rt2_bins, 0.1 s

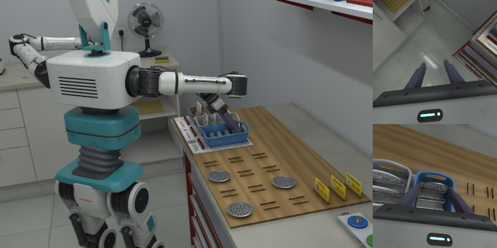R 475 -392 891, 23 -50 -83, -77 -62 16, 90. L 489 290 1040, 42 0 -91, 0 -100 0, 60. Base. Camera -1221 -1027 1665, 82 43 -38, 44 -90 -7

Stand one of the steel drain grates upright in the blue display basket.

0 126 132 135 128 128 128 75 128 128 128 128 128 128 135 128 128 128
